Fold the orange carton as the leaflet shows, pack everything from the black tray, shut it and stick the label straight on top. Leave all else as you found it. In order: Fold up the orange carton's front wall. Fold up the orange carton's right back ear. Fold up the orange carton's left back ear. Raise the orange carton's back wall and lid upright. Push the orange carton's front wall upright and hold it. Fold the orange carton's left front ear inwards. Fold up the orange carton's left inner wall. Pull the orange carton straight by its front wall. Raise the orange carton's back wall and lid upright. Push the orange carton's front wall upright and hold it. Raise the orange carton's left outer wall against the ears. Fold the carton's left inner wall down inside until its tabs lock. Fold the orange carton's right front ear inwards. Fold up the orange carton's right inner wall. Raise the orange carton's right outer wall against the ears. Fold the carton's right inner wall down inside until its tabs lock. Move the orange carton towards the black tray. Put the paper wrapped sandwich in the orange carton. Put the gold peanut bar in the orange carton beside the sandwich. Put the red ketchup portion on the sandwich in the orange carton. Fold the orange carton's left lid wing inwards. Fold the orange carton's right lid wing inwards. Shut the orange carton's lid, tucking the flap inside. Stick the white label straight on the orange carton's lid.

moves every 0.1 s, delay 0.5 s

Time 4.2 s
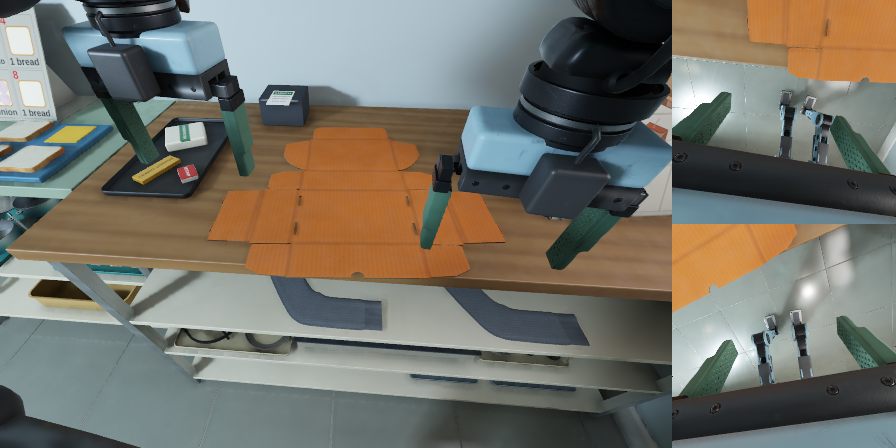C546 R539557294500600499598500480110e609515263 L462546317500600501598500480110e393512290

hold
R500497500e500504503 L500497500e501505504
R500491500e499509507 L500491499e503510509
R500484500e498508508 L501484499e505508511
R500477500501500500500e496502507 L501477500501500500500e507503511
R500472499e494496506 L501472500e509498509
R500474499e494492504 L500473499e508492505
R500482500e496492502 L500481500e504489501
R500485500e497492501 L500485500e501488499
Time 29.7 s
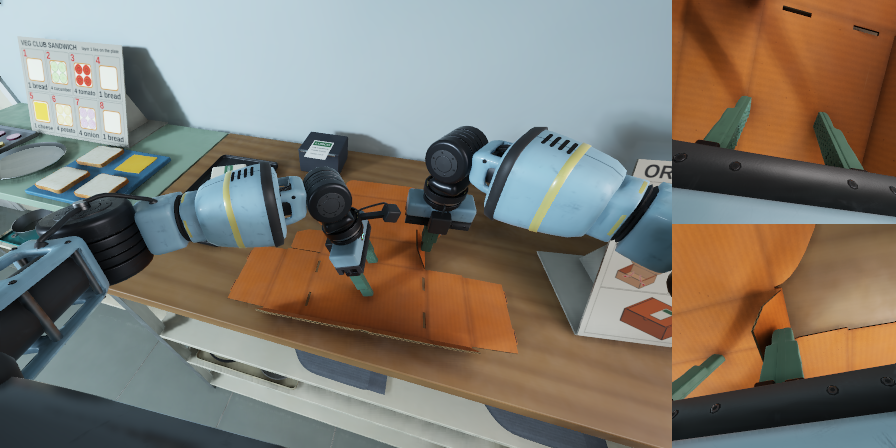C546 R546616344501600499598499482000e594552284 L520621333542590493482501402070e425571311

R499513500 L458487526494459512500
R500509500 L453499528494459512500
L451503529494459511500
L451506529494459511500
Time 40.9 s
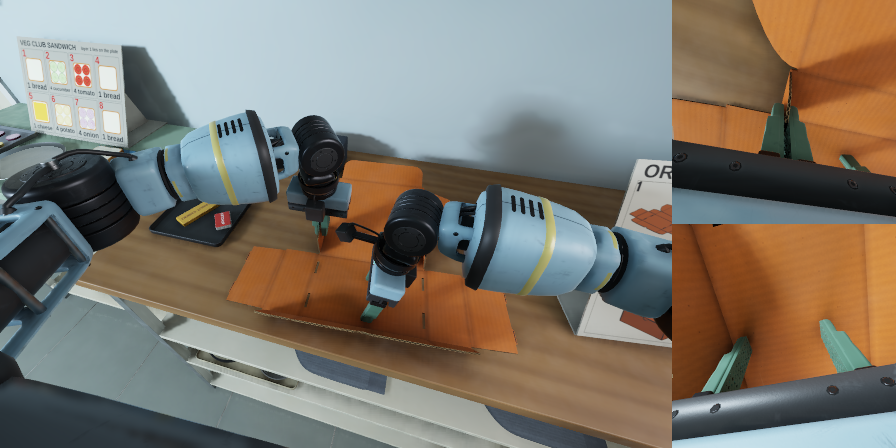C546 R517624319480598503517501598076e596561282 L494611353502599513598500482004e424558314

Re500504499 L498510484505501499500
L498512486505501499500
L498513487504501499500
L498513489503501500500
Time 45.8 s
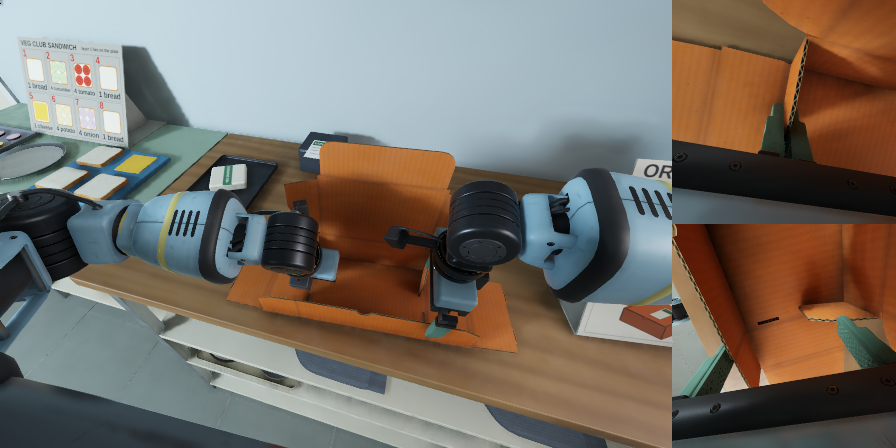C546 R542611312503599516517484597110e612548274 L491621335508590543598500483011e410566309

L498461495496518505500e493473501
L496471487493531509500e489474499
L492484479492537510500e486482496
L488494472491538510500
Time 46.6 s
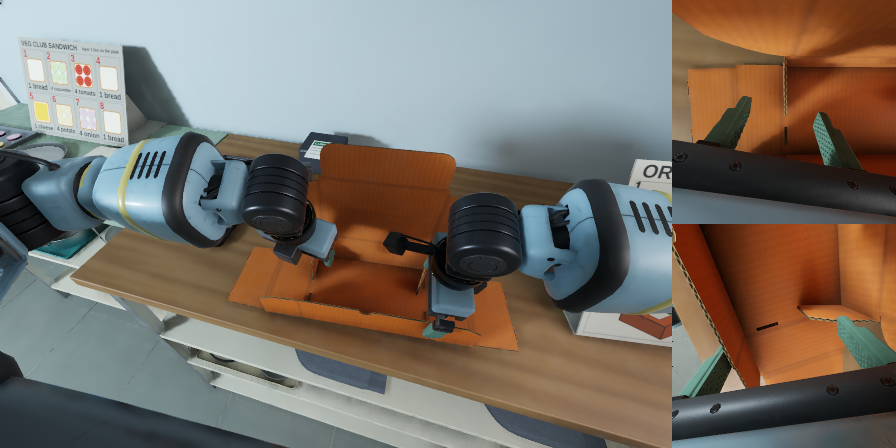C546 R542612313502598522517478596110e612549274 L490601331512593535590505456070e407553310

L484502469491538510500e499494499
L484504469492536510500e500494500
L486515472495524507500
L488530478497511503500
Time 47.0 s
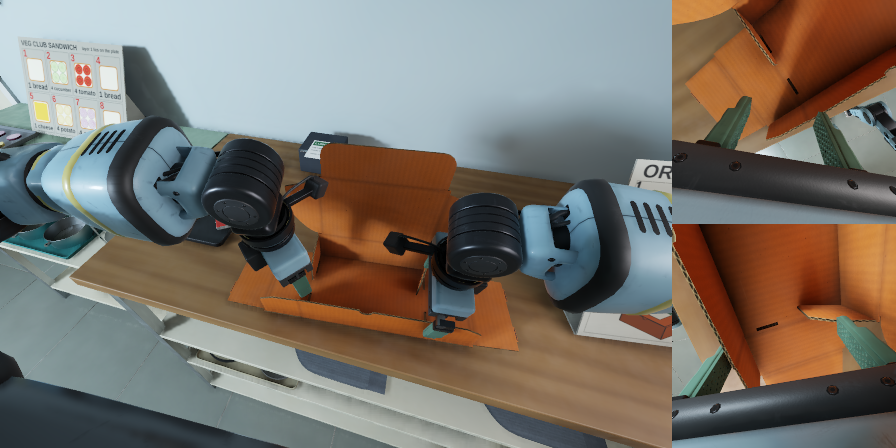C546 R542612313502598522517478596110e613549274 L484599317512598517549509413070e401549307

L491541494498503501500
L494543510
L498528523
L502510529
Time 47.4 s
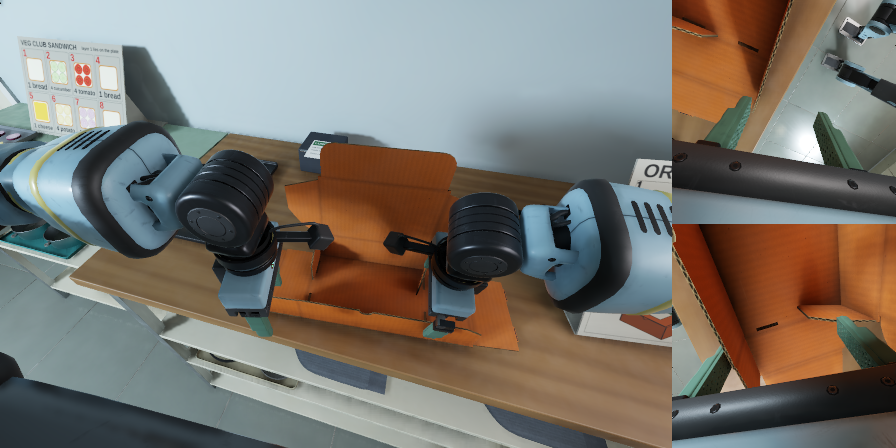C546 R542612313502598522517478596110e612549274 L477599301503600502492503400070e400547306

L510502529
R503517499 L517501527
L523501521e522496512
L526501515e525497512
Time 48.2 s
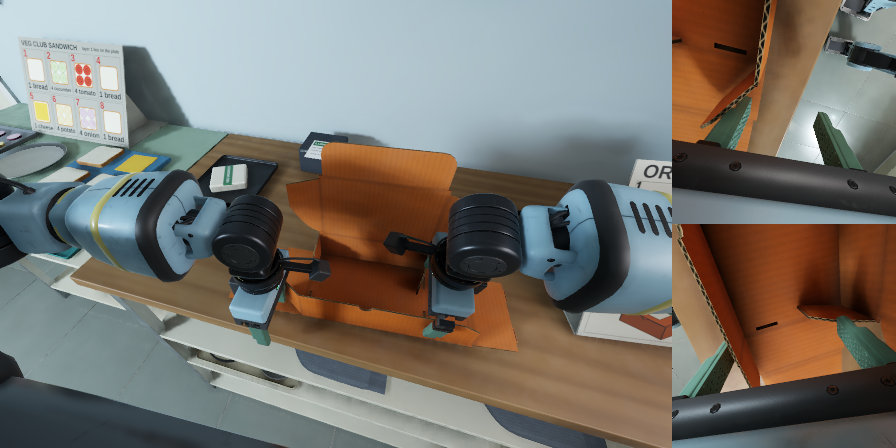C546 R542612313502598522517478596110e613549274 L477618309500600500483500402069e400557306

L515501495
L509501502500500500460
L506501505500500500473
L506501505500500500468
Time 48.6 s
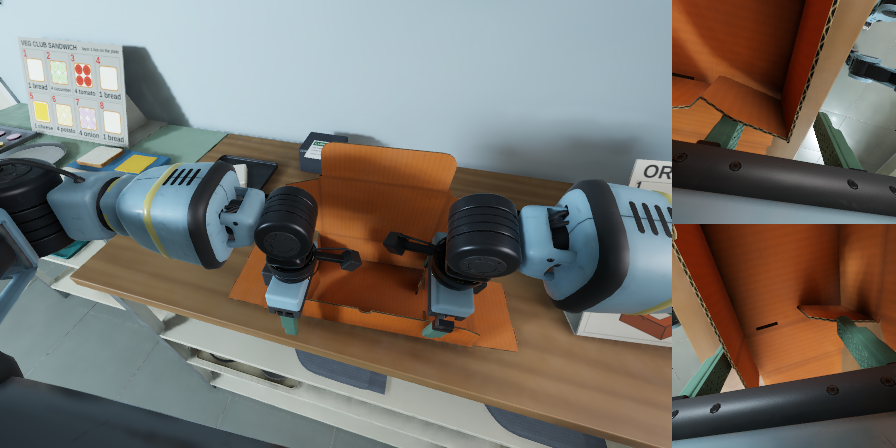C546 R542612313502598522517478596110e612549274 L488618311500600500483500402070e412557311

L506501504
L506502503499500500492
L504503502
L503505502500501499500
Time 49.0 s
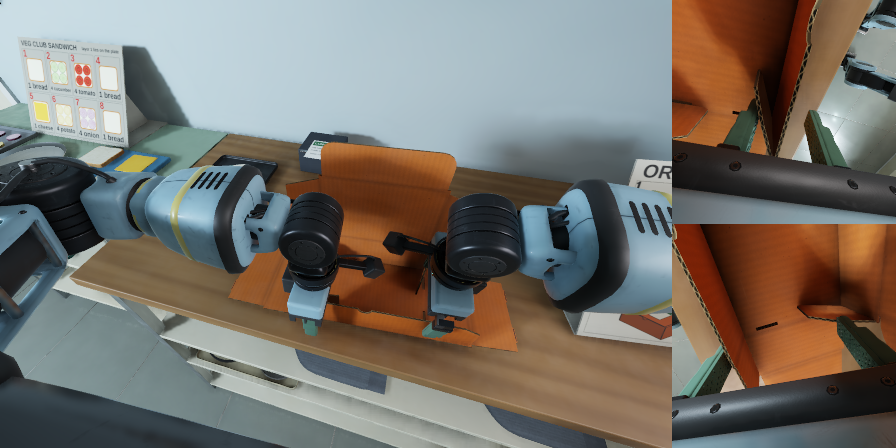C546 R542612313502598522517478596110e612549274 L495617309499600500482500402041e418558313

L503505502500501499497
hold
hold
L503499504499502499531
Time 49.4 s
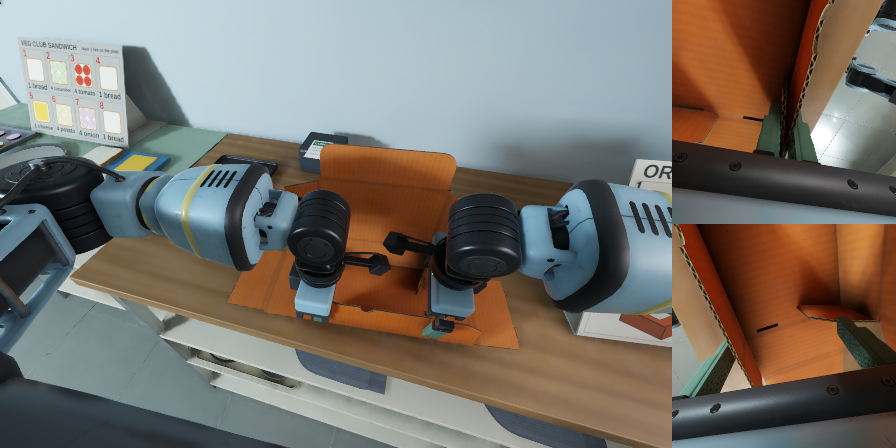C546 R542612313502598522517478596110e612549274 L496618310499600500483500401009e421558313

L503491506
L501472509500501500500
L495458511500499500500e493474501
L482463516500491500500
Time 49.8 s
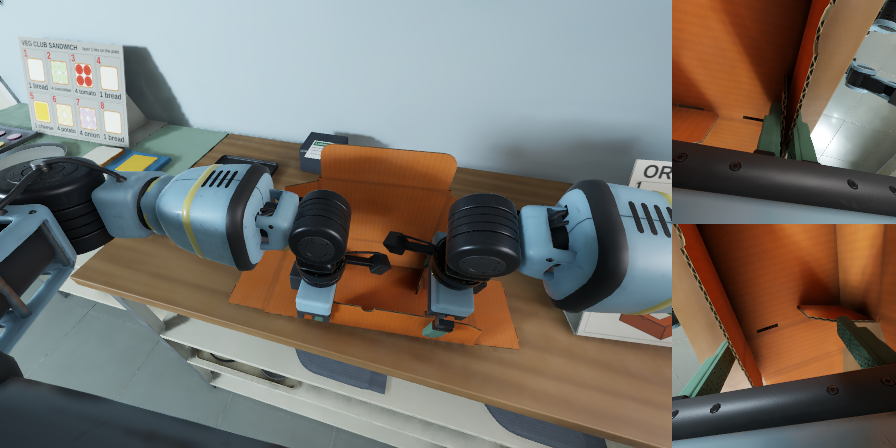C546 R542612313502597522517478596110e613549274 L497618311499600500484500401009e421558313

L470475521500481500460
L464488524500472500500
L462495525501465501500
L461499525501461501500
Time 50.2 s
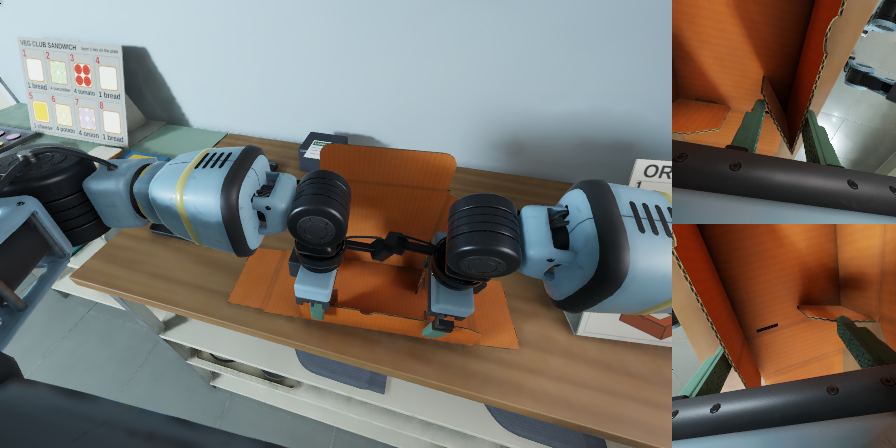C546 R542612313502597522517478596110e612549274 L496609312500600500483500401040e420555313

L461499525501461501500e471497486
L461500525501462501500e473496485
L462503524501462501500e475499485
L462512520501462501500e477504485
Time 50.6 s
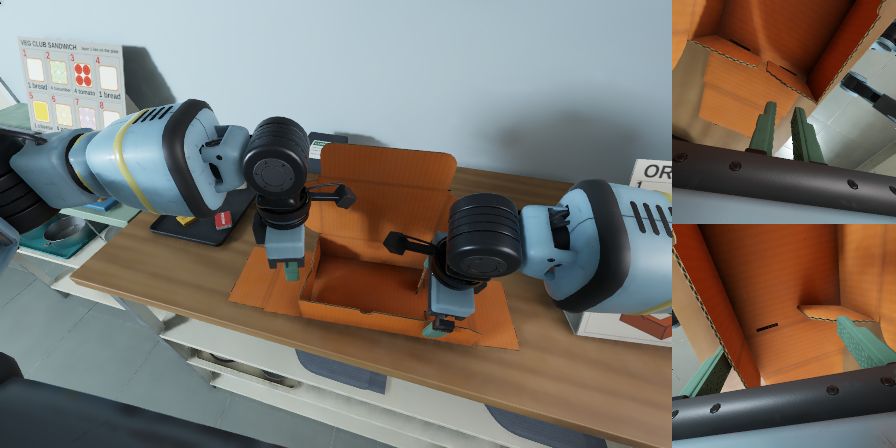C546 R542612313502597522517478596110e612549274 L483599321500600500516500401011e409548311

L465522516501463501500e480508486
L472530511501467501500
L480536506500472501500
L489535503500484501500
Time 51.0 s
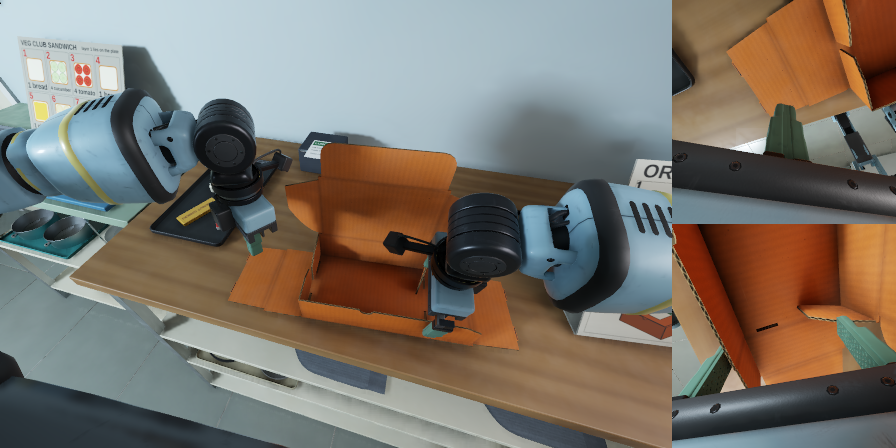C546 R542612313502597522517478596110e612549274 L465598331499600501569501428000e396547304

L496531503
L499525502
L500519501
L501515502
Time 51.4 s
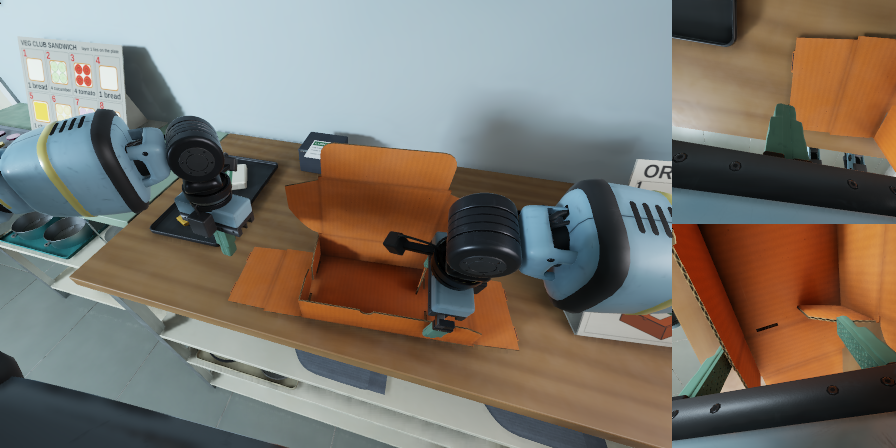C546 R542612313502597522517478596110e612549274 L450608337498600500596502474000e387550298

L501512501
L501507502
hold
hold
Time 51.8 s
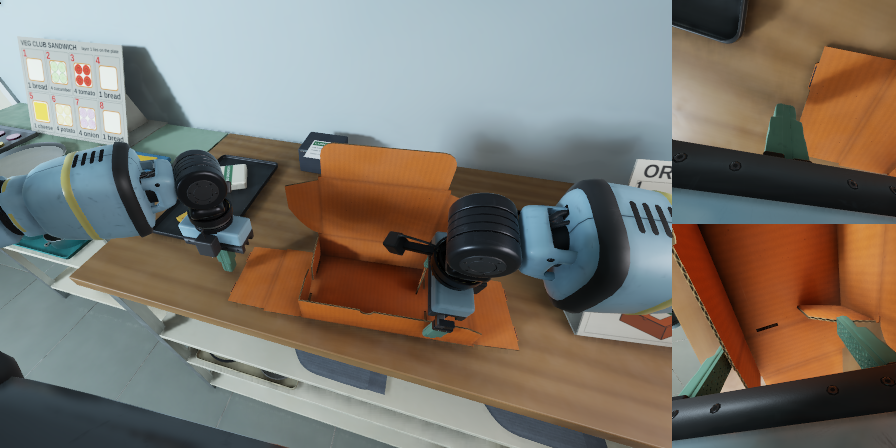C546 R542612313502597522517478596110e612549274 L448621337498600500598502483000e385556296

L506505499500499500500
L510504498
L513504497
L513503498
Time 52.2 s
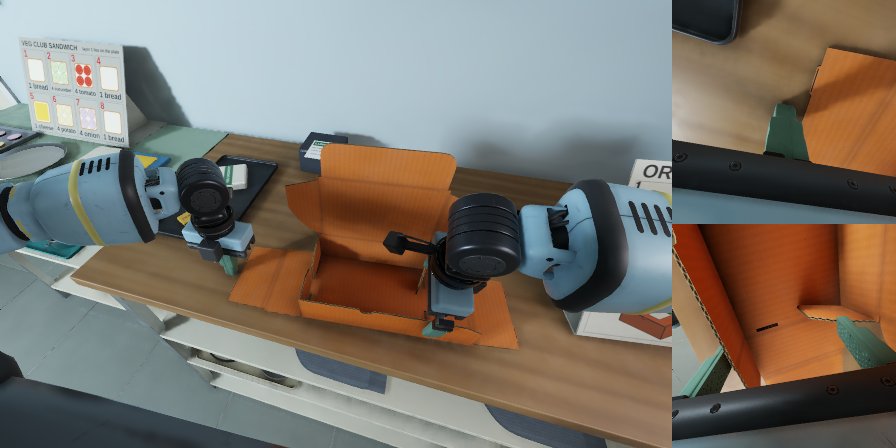C546 R542612313502597522517478596110e612549274 L448623338498600500598502482000e386557297

L509500499e505498504
L505496500499500499500e502495502
L506491500
L507487500
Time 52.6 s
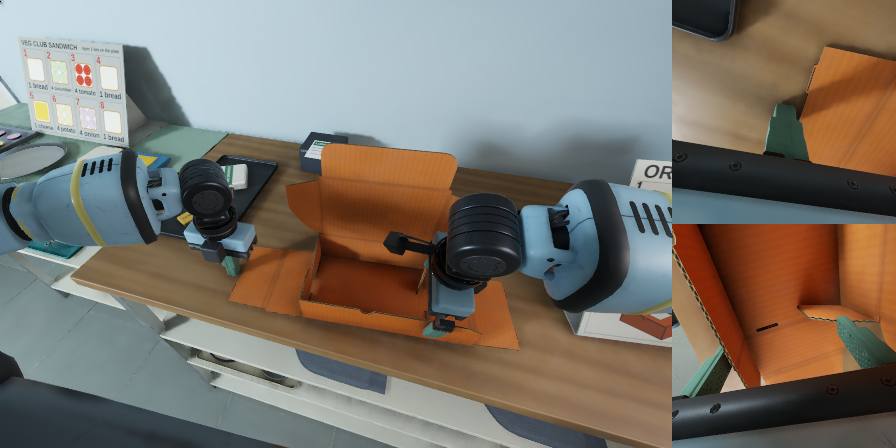C546 R542612313503597522517478596110e613549274 L450623337497600501599503484000e386557297

L510485500
L514483500
L520482499
L526484498
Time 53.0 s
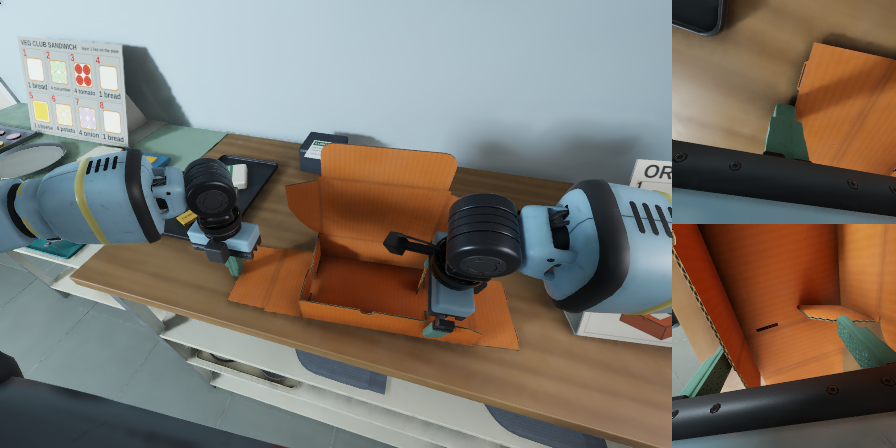C546 R542612313503597522517478596110e613549274 L451622336497600501599503484000e388557298

L530490497
L532497496
L532505496
L529512496e520504511
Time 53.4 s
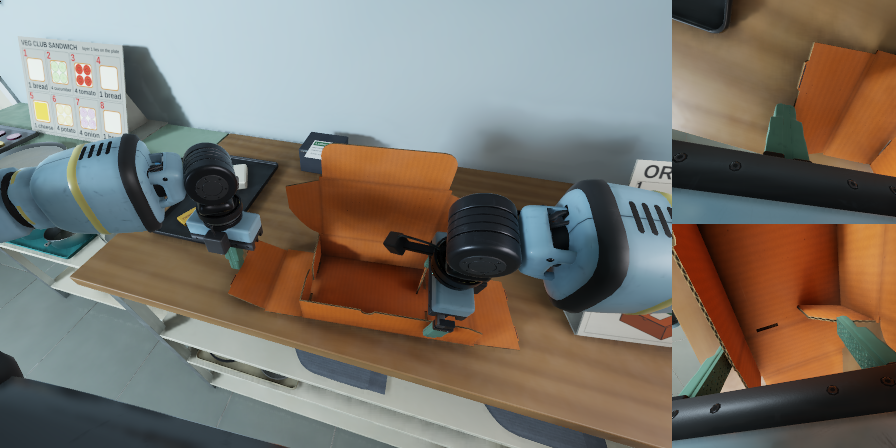C546 R542612313503597522517478596110e613549274 L454615336497600501599503484000e389554299

L523512497500500500500
L519513498
L516516499
L512517499
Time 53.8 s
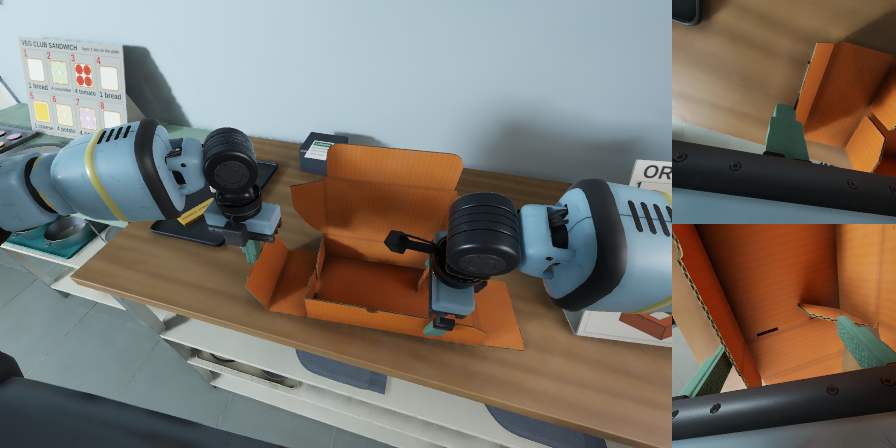C546 R542612314503597522517478596110e612549274 L465610334498600500599502484000e395553303

L508515500
L504515501
L502514501
L500513501
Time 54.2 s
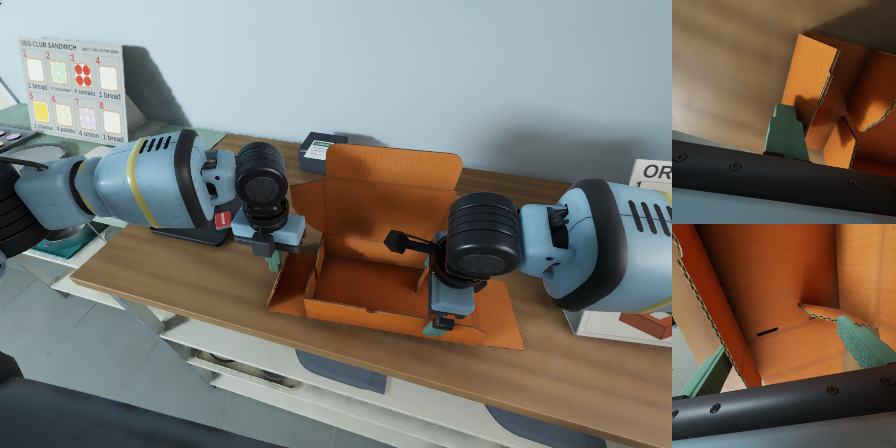C546 R542612314503597522517478596110e612549274 L474615332498600500599502484000e403555307

L499510501
L498505501
L498489502499500499500
L498473502499500497540
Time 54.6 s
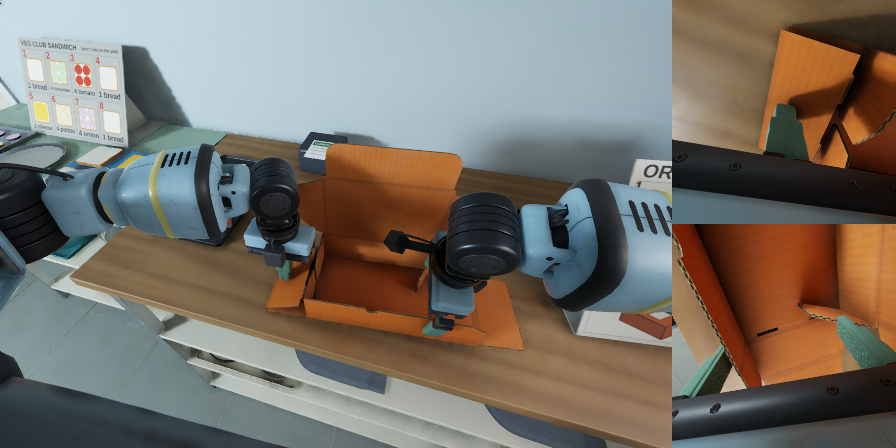C546 R542612314503597522517478596110e612548274 L478620332498600500599502484000e406558308

L500464501499500493540e486483496
L502463501498500491540
L504464499497500490540
L506468497498500491540
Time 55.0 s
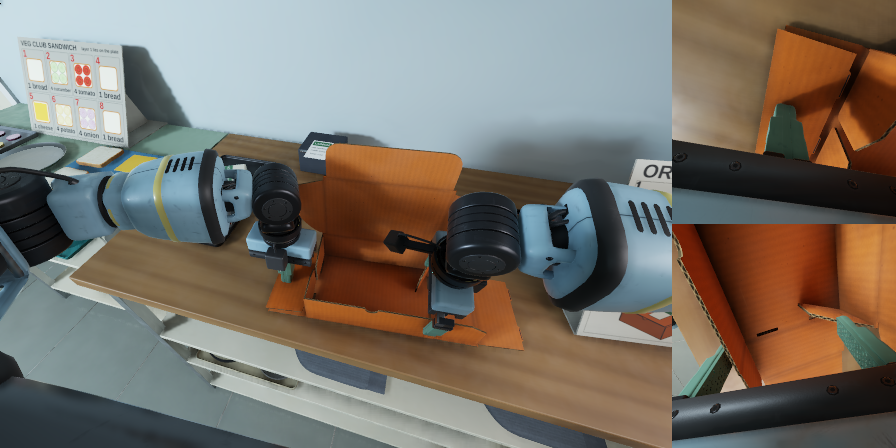C546 R542612313503597522517478596110e612549274 L478621332499600500599501484000e406559308

L505482498499500494540
L502499500499500498540
L502516501499500500540
L503526501500500501540
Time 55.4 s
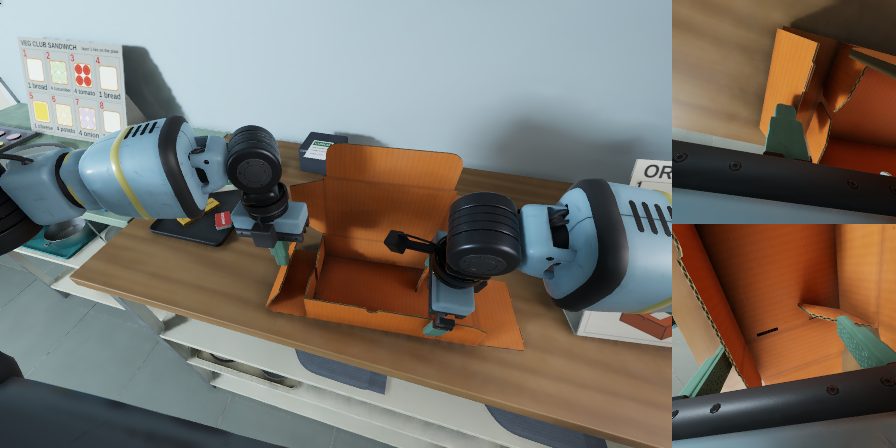C546 R542612313503597522517478596110e612548274 L478605331510600498598490484000e401553307

L504528501500500502540
L505528500500500504540e509507504
L504540500500500505500
L504550500499501503500
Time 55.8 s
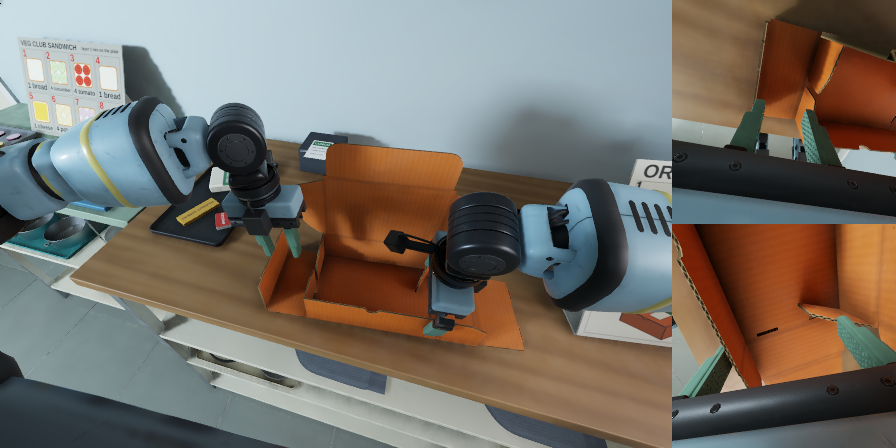C546 R542612313503597522517478596110e612548274 L479600330517598497597483484048e398551305

R501502504499500500500 L501502504499500500500
L502498501498502498500 B500500500
hold
hold
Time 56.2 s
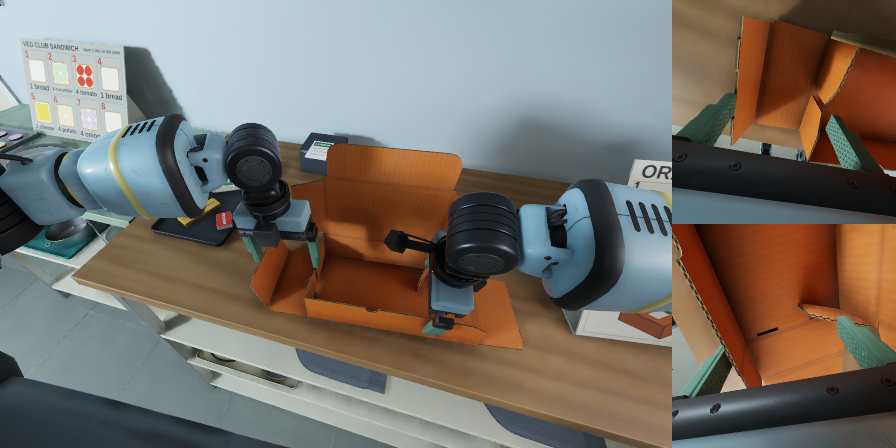C546 R543612314503597522518477596110e612549275 L480607331509600500598491485110e402554308

hold
hold
hold
L500491500
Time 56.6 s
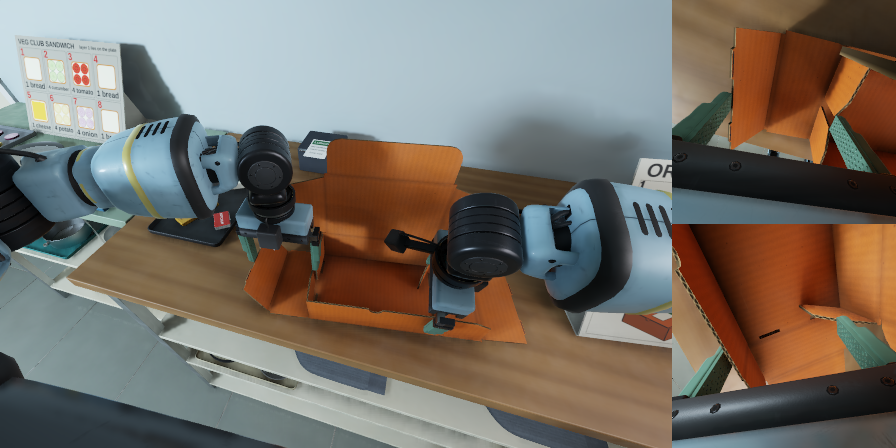C546 R542612314504597524518476595110e612548272 L478608331502600500599498486110e404553307

L498482500500500500460
L489485502500499501460
L478495503500499502460
R500501501497498500500 L473500504500499503460e483495491
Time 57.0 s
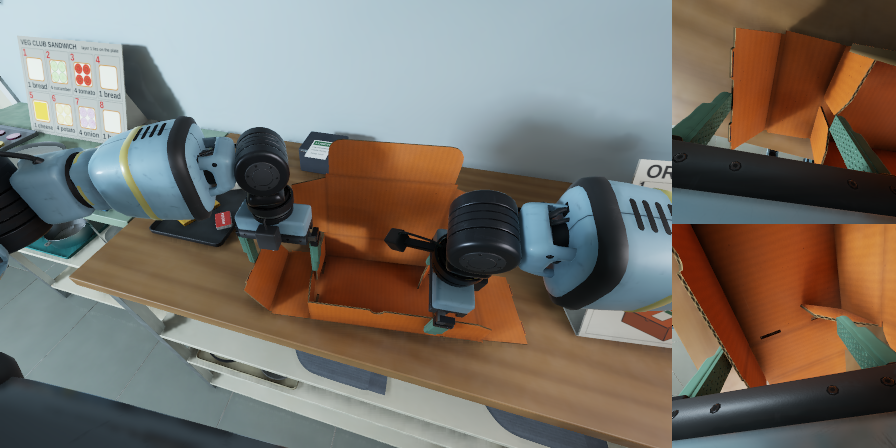C546 R543612314504597522518477596110e612548273 L478608331504600500599496485110e403553307

R501499501495496501500 L473501504500499503460e484495491
R502498501494496501500 L477501503499499502460
R503499501494497501500 L481502502499500501460
R501503501 L482502503500500500470
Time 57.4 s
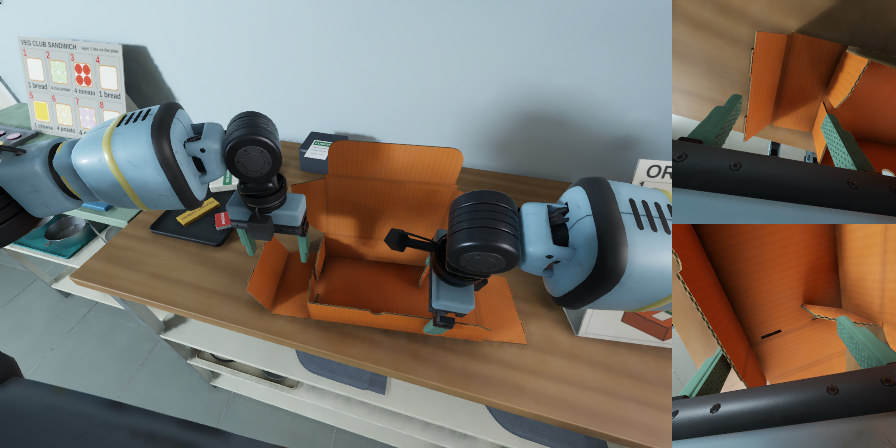C546 R542612314503597522518478596110e612548273 L475602331503600500599497486081e402551307

R501508500499499500500 L483504502
R500511500 L490511501
R500514499 L497519501
R500517499497500500500 L502522501
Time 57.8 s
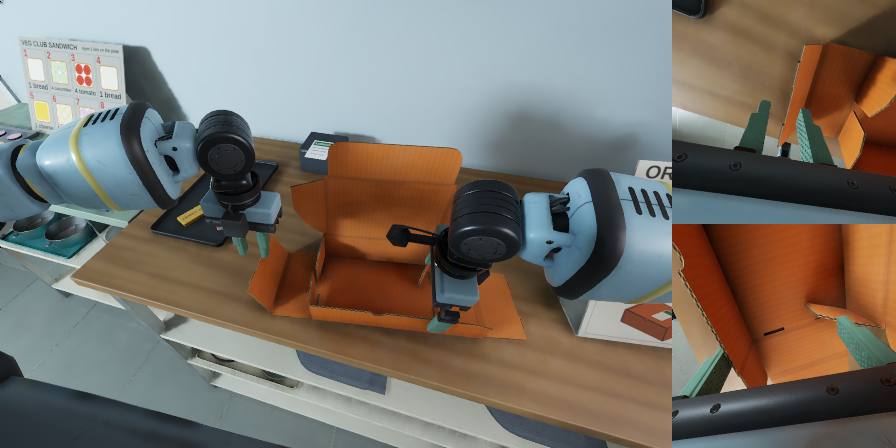C546 R543611314502599516513484598110e612548273 L464603333499600500599501487023e394550303

R501519498 L505520501
R501519498 L513513500
L521504499
L524499499e517498511
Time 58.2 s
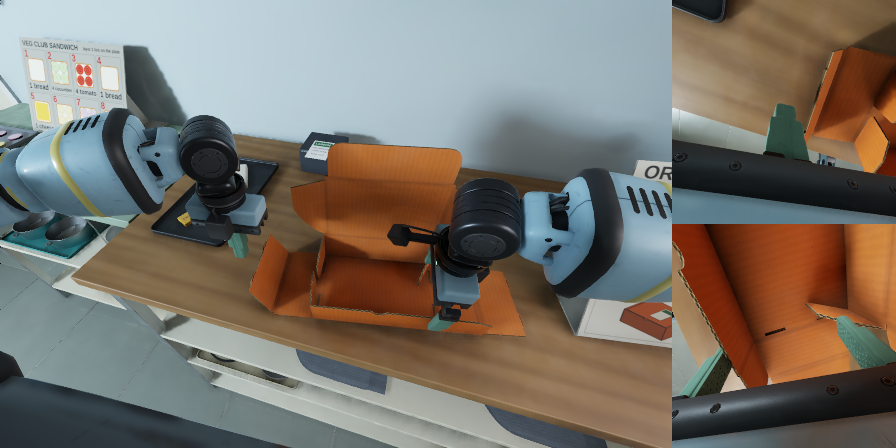C546 R543612315501599517512483598110e612549274 L458606334499600501599501487000e390551300

L524499499e518497511
L524501499
L523504499
L521508500
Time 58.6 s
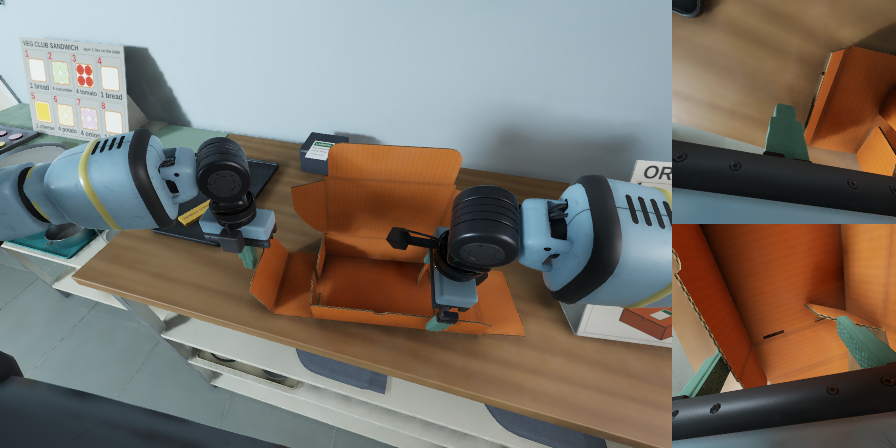C546 R543613316501598520513479597110e613549274 L462613334500600500599501487000e392555302

L519512500
L515514500
L512515500
L508515500
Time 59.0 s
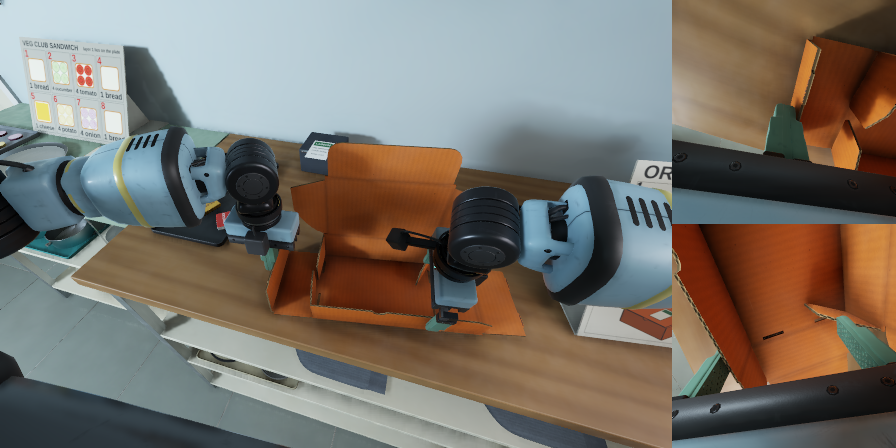C546 R543613316501598521512479597110e613549274 L473612332499600500599501487000e400554306

L505513500
L503513501500501500500
L502512501
L501508501
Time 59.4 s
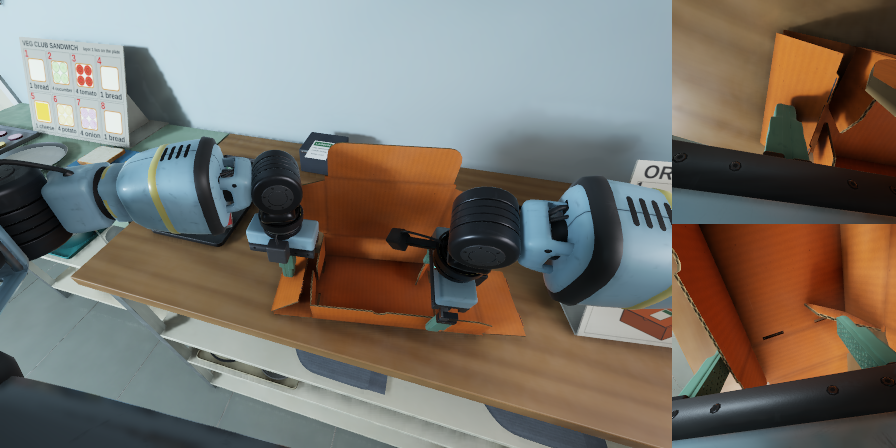C546 R543613316501598521512479597110e613549274 L481618331499600500599501487000e408558309

L501505501
L500491501499500498500
L500475501499500496540e491486499
L501464502499500493540
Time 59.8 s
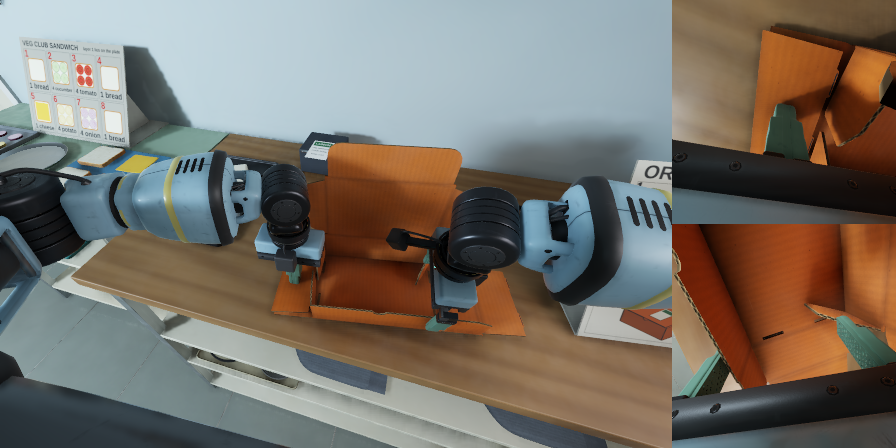C546 R543613316501598521512479597110e613549274 L482622331500600501599501487000e409560310

L502462502498500491540
L504463499498500490540
L507467497498500491540
L505481498498500494540
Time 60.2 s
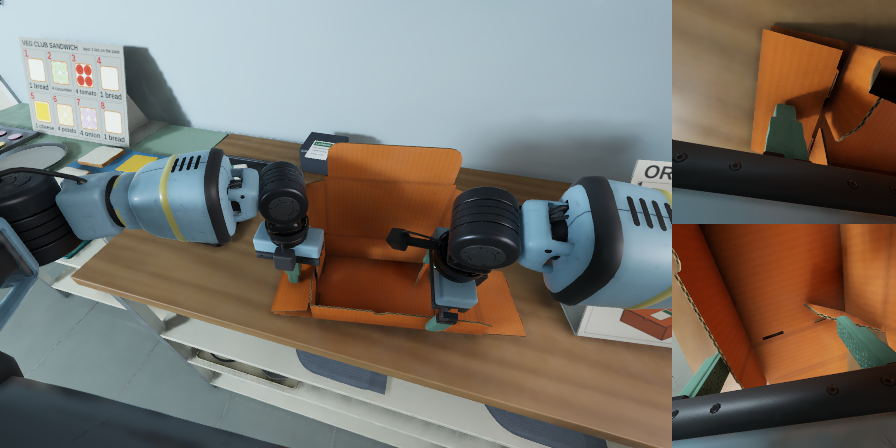C546 R543613316501598521512479597110e613549273 L482619331502600500599499487000e408560309

L502495501499499498540
L501501502500500500539
hold
hold
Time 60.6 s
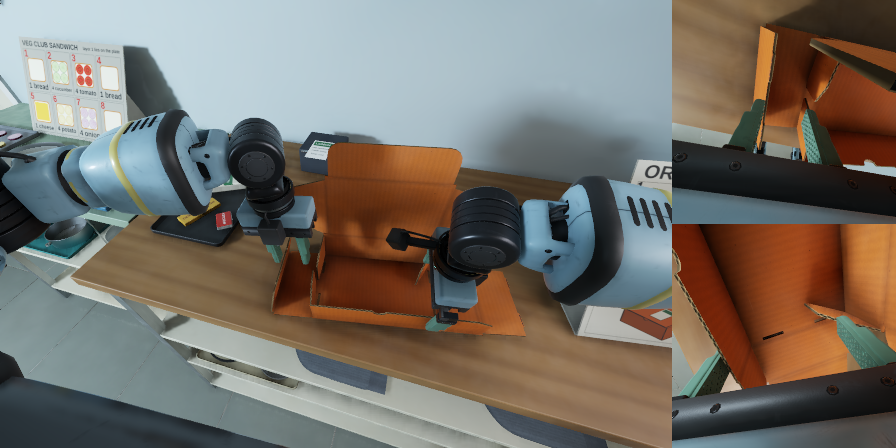C546 R543613316501598521512479597110e613549273 L483602330515599499598485487050e403553308

L502503502499498500500
L503507501499496500500
L503516501
L503525501
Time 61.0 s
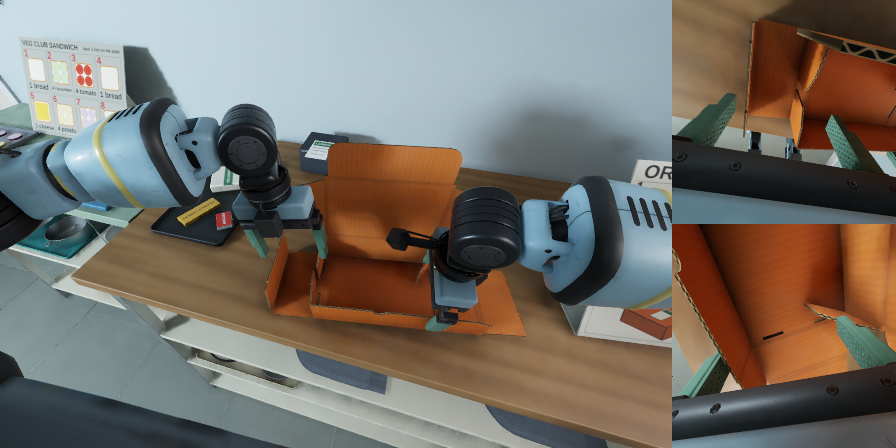C546 R543613316501598521512479597110e613549273 L484598329518598498597482487107e401552307

L504528501500500502500e506508502
L506527501501500504500
L504528502501500506500
L500530502501500508500
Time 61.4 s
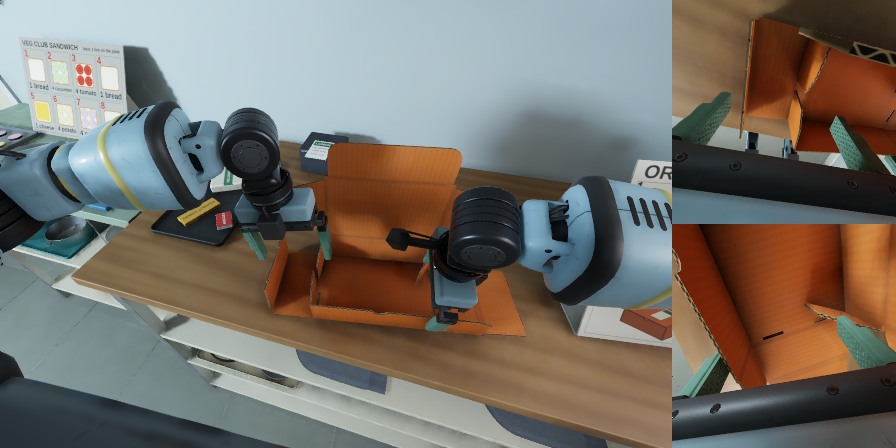C546 R543613316501598521512479597110e613549273 L485600329519598498598481490110e402553307

L499527502501500509500
L499522502501500509500
R502514497 L499517502501500506500
R502511497 L500514501
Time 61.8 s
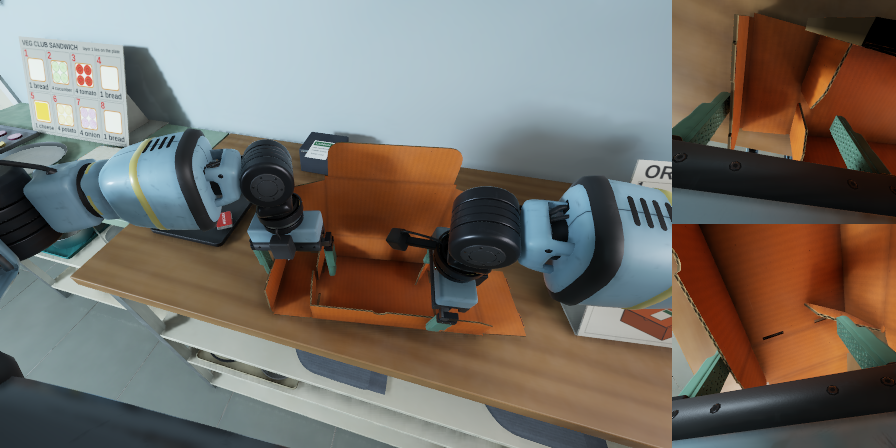C546 R543613316501598521512479597110e613549273 L487612329514599499598486490110e404557308

R502508497 L499513501
R502507497 L499513501499500503500
R504507496
R507507496494499500500
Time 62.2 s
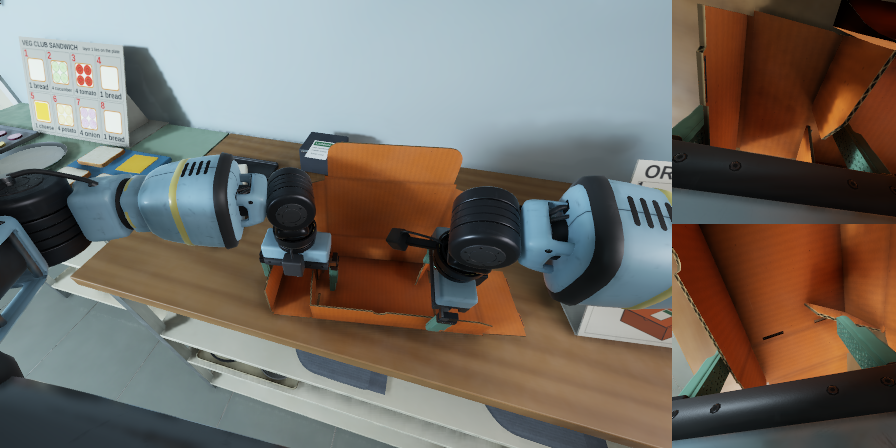C546 R543613316501598521512479597110e613549273 L486623329502600500599498490109e411561310

R508508496
R508508496
R508508497
R508507498495499500500
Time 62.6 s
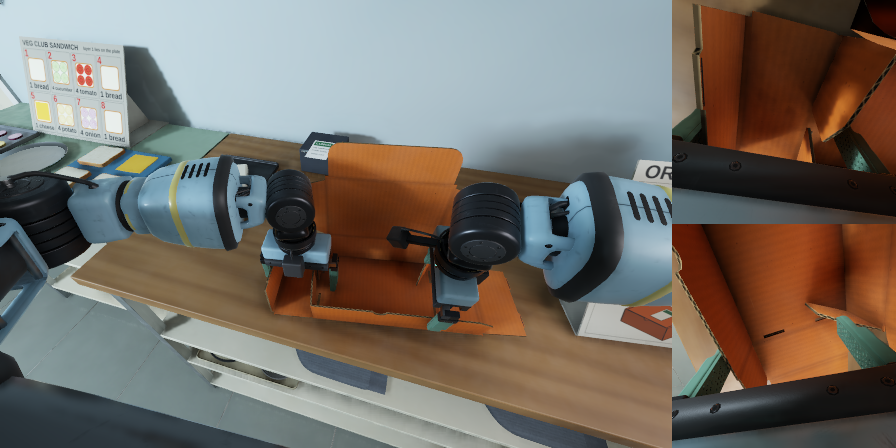C546 R544612316502598519512481597110e613549274 L486623329504600500599496490109e411561310

R506501500
R503495502496500500500
R501495508e498493502
R501498511
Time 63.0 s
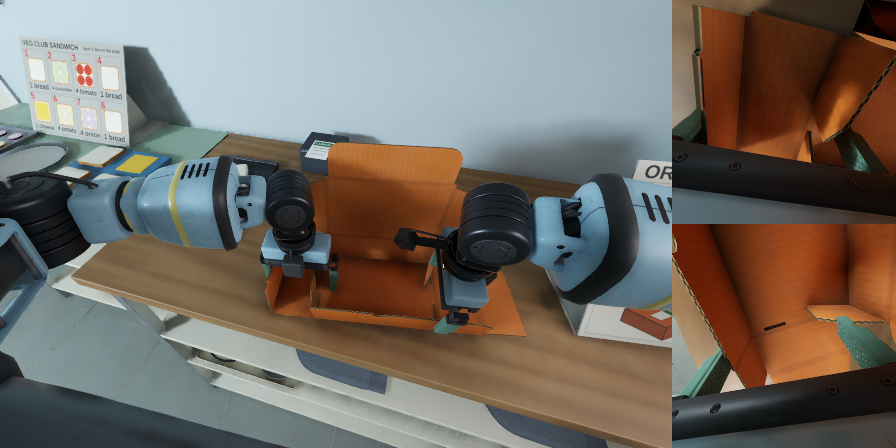C546 R546612314501598518511482598110e615549272 L486623329504600500599496490109e411561310

R501506507
R501514503
R501521501
R503527501497500500500
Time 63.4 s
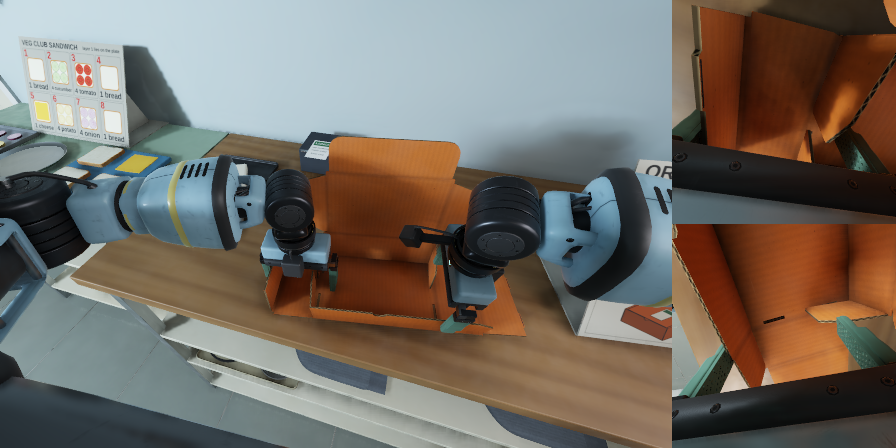C546 R547610314501599516509484598110e616548271 L486623329504600500599496489109e410561309

R504524502 L498509500499500502500
L497506500499500499500
R503515501
hold
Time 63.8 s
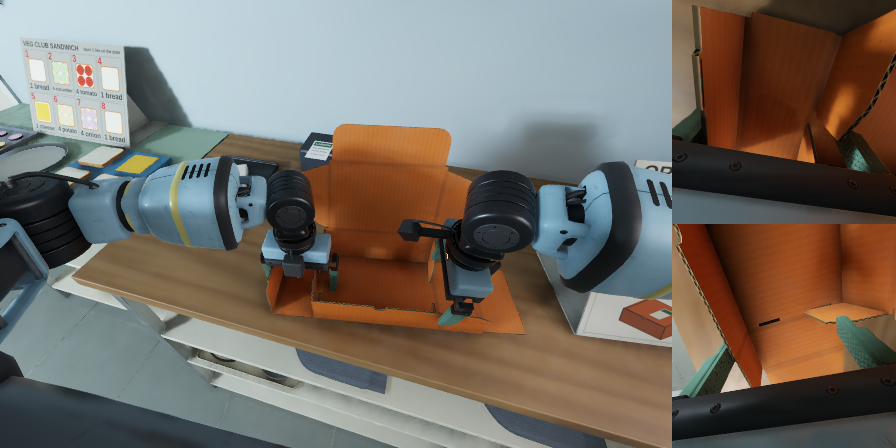C546 R547611317501599517509483598110e615547273 L487623330504600501599496490110e411562310

hold
hold
L496488500498500500500
L494470500e493482500
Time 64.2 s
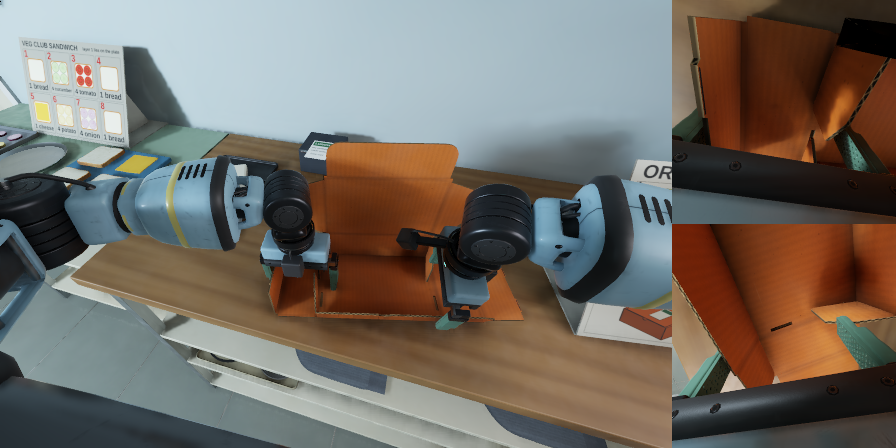C546 R547614317501598519508481598110e615549272 L487623329506600501599494490109e409562309

L497455503e494475501
L500453503502499500460e497476502
L509465504511498500460e504481503
L517480507521496501460e512486505
